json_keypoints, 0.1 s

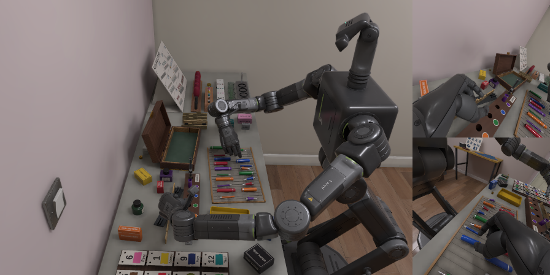R 355 -173 55, -36 -5 -93, -14 99 0, 7, tips 15 31 125, 16 62 125, 6 44 74, -10 40 66, -21 39 60. L 586 178 113, -30 -78 -55, -90 42 -10, 11, tips 15 -29 124, 15 -66 125, 7 -43 74, -10 -40 66, -21 -39 59. Base. Camera 493 1087 980, 0 -83 -56, -100 -2 2
{"right": {"points": [398.6, -167.3, 166.7, 356.6, -186.5, 55.1, 352.9, -160.1, 55.2], "thumb": [15.0, 31.4, 124.6], "index": [15.6, 62.2, 125.1], "middle": [6.2, 43.7, 74.3], "ring": [-9.9, 40.2, 66.0], "little": [-21.4, 38.9, 60.0]}, "left": {"points": [622.0, 271.2, 179.1, 572.0, 184.6, 111.0, 599.8, 171.6, 114.1], "thumb": [15.2, -28.5, 124.4], "index": [15.3, -65.6, 125.0], "middle": [6.6, -43.3, 74.0], "ring": [-9.7, -40.2, 66.0], "little": [-21.1, -39.3, 59.4]}, "base": [0.0, 0.0, 0.000]}

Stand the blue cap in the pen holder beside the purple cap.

{"right": {"points": [398.2, -167.1, 144.7, 356.1, -186.3, 33.2, 352.4, -159.9, 33.2], "thumb": [14.9, 31.6, 124.1], "index": [15.4, 62.8, 125.2], "middle": [6.2, 44.3, 74.4], "ring": [-10.0, 40.4, 66.8], "little": [-21.0, 39.0, 60.4]}, "left": {"points": [622.0, 271.2, 179.1, 571.8, 184.6, 111.0, 599.8, 171.5, 114.1], "thumb": [15.3, -28.3, 124.4], "index": [15.2, -65.4, 125.0], "middle": [6.6, -43.3, 74.2], "ring": [-9.8, -40.4, 66.1], "little": [-21.6, -39.3, 58.6]}, "base": [-0.1, 0.0, 0.000]}
